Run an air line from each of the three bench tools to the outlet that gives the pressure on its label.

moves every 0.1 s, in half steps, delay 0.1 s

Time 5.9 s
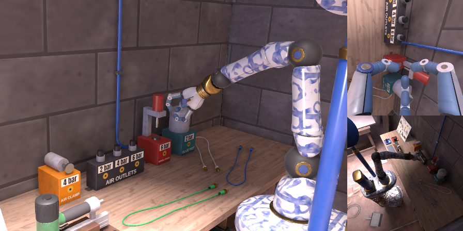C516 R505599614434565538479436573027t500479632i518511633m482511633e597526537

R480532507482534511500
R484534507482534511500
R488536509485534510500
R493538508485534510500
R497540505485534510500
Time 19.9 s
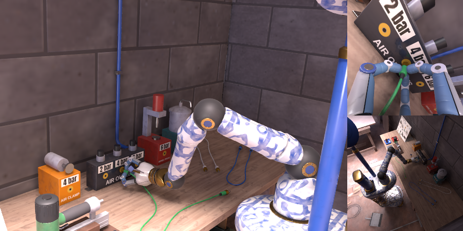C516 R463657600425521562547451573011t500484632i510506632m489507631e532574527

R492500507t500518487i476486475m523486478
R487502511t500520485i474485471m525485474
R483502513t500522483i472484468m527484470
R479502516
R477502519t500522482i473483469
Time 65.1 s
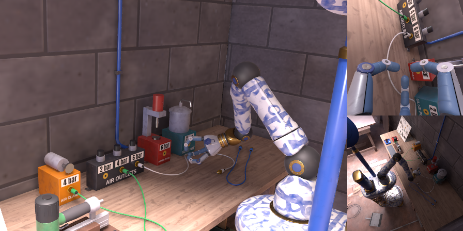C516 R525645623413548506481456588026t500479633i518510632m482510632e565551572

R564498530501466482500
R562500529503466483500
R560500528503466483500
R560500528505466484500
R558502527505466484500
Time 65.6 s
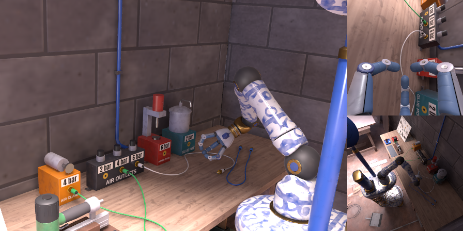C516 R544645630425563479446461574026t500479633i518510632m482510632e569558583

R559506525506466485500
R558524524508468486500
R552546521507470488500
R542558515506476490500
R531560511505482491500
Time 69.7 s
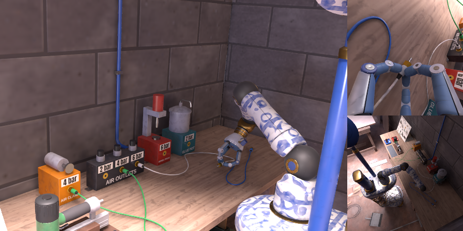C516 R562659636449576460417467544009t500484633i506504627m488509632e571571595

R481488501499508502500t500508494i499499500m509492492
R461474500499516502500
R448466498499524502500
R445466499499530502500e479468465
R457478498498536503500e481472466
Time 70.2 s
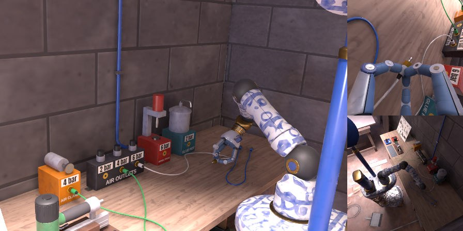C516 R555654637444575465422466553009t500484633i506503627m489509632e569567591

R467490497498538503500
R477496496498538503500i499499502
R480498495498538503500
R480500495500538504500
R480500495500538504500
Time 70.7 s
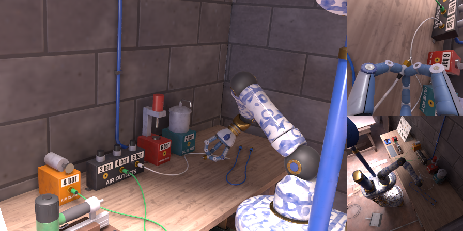C516 R546651636433573485445466576009t500484633i506503628m489509632e566560583

R479500492500538504500m507490492
R479498492501538503500
R480498495501538503500
R480500495502538504500
R477500496502536504500
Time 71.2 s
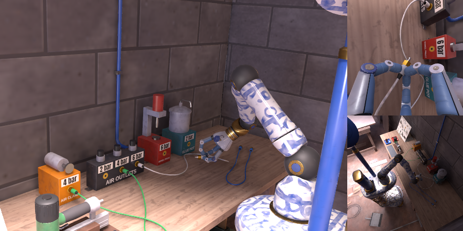C516 R541651636429570509476464590009t500484633i506503628m489510632e564553574

R475500495502536504500t500510493i498499500m507489492e485482459
R469502498502538504500t500509493i499500500m506489493e481488457
R461504500502538504500t500510493i498499500m507489492e477492456
R450508503502538504500
R439512506502538504500t500511492i497499499m508488491
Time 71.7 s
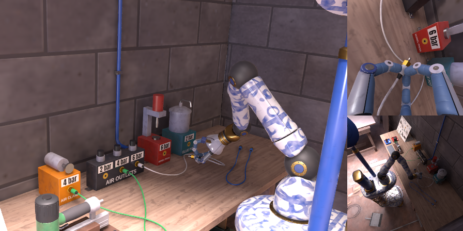C516 R533652636434567534509462592009t500484633i506503628m489510632e560549563

R430514513503536502500t500512491i496498498m509487490
R428514521503534502500t500512490m510487489
R433512528503526502500m510486489e457532475
R444510532502518501500e463534488
R457508531502510501500
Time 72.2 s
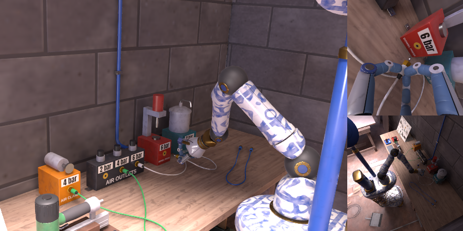C516 R517655641446565554537461584009t500484633i506503628m489509632e550553554

R468506523502506501500
R483502513502504501500
Rt500510493i500501502m505488493
hold
Rt500510492
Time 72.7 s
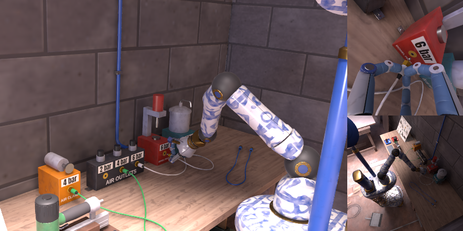C516 R510657646449564557543461582009t500484633i506503628m489509632e546558554

R500500500
hold
R495498504498502496500
R492498507496504495500
R490498506
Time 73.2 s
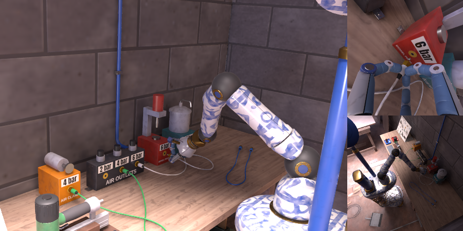C516 R509657646450565557543461582010t500484633i506504630m489509632e547557554

R492498507
R492498507
R492498507
R492500507
R492500507
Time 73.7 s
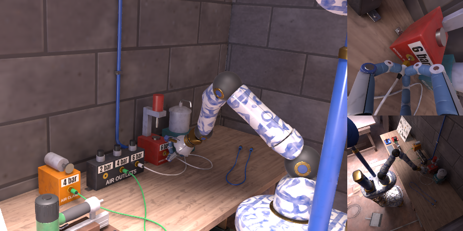C516 R507656648452566557543461581010t500484633i506504630m489509632e547557556

R491500508
R490498510t500511492i500498500
R489500512t500512491i498497498m508487491
R490500510t500513491i496496497m510487490
Ri495497497m511487489
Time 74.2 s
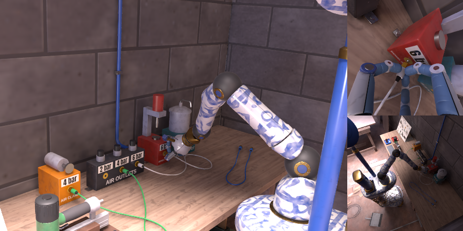C516 R505656650452566557543461581010t500484633i507503629m487508633e547558557

hold
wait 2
R494500506
Rt500519485i488494492m520484480
R493500508t500525478i480489482m527481468
R493502508t500526476m528481466
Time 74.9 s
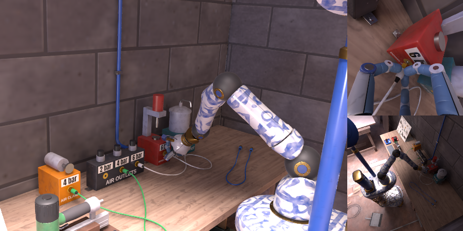C516 R504656650451566557543461582009t500484633i506502628m487507633e548558558

Ri484491488
Ri495497503m527479464
Rt500524476i510506519m525476463
R497492505502500501500t499523476i514510522m523474461
Rt499523475i513512520m523473460
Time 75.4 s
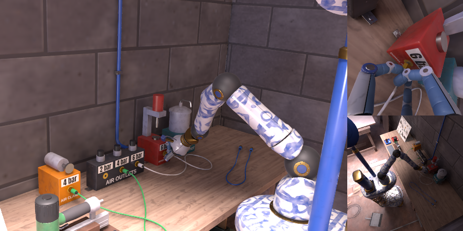C516 R504657650452567557543461582011t500488631i491491614m492513633e547559558

Rt499521480i510508516m521475466
R498496503t500509493i502503505m511489489
R500500500t500499500i499501499m499500500
R503504499510496510500t500498500i500501499
R505506499520490521500i501502499m497501500e456548477
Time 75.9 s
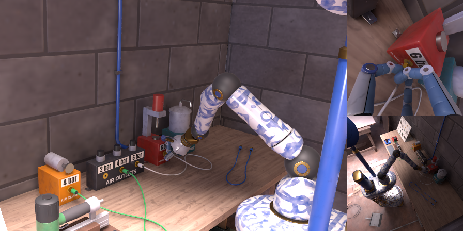C516 R504657650452566557543461581011t500487632i492491615m493513633e547559558

R505504499525488524500t500498499i502502500m497501500
R506504501527488525500t500495500i506505504m494502500
R506504501526490527500t500493500i520514513m491501500
R506504501525490528500t500496501i526518518m492498500e472566516
R505504503525488528500t500500501i529520518m496496500
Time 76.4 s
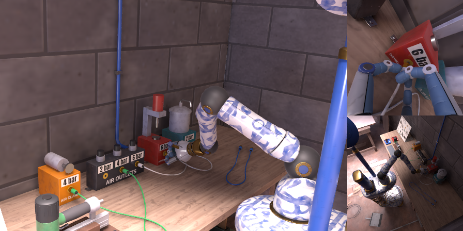C516 R504658649435543563544454577014t500481632i498494616m487515632e538571556

R499502506525488528500t500504501i516515519m500495500
R496504507517492519500t500507500i508509509m503496500
Rt500507500i500502501m504497500
Rt500501500m504497500
Ri500499499m504497500
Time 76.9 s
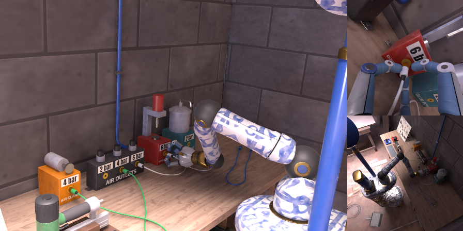C516 R505657650425520563547451573021t500485633i519512634m485509633e534583561

R502500501m504497500
Rt500503498i496497498m503498498
Rt500511493i486492491m511494491
Rt500513491i484491488m514492487
R496498502i488493491m513492489
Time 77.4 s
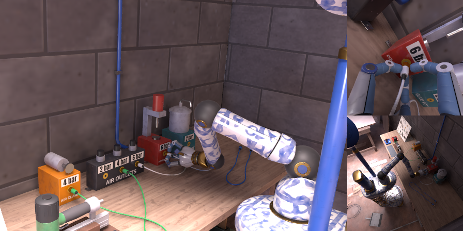C516 R505657650425520563547451573014t500486632i515508631m489507632e534583561

R493498508t500513491i487492490m516489486
R489498512t500515490i484490488m518488484
R485498514t500518488i482489486m521486481
R480498519t500520485i479487482m523485477
R475498523t500522483i477486479m526484473
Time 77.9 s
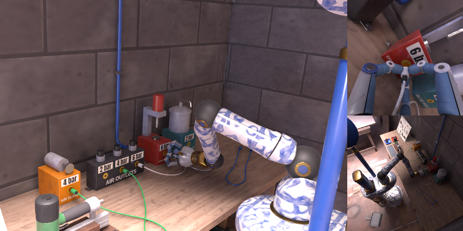C516 R504657650425520563547451573011t500487631i513508628m489507630e535583561

R474498524t500523481i475486477m527484471
R475496527t500522483e498510503
hold
R481494521
hold
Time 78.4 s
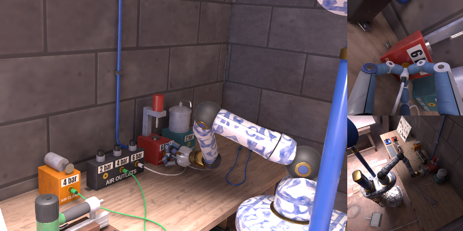C516 R502658651425520563547450573011t500487630i514506628m488505630e534585561

hold
R488496514
R495498509
R500498504
R502500501t500517488i480489484m523488479
R502500501t500506496i492496495m509495494
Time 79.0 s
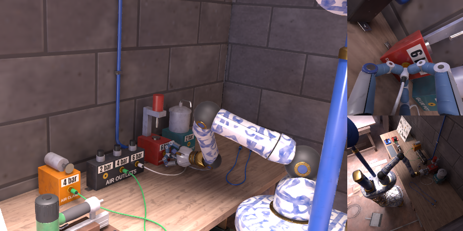C516 R502658651425520563547450573011t500488631i513506629m488505631e534584561

Rt500499500i500500499m500500499
Rt500498499i501500499m499500499
Rt500498499i501501499m498501499
Rt500498499i502501500m498501500
Rt500496500i503502500m497502500
hold
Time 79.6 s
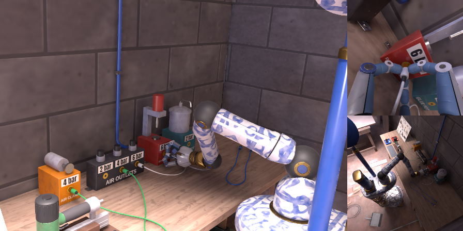C516 R502658651425520563548451573016t500484630i515507629m486507631e534584561

Ri501501501m497502501
Rt500497501i501501502m497502501
R504498498t500498501i500501503m498502501
R519490490t500499502i500501503
R538478483500502500500t500499501i500501502m499501501
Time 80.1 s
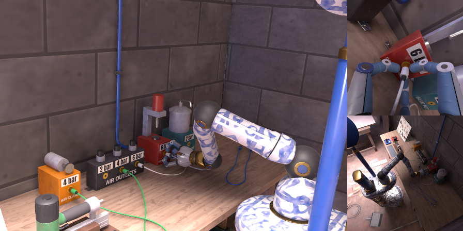C516 R504657651425520563548451573024t500480632i518509631m482509632e535583561

R560464488497508498500e510460487
R576452500496512495500e516448488
R588450519495518493500e525442496
R592458532492522491500t500501500i501501500e530446501
R588472548488528489500e529456505
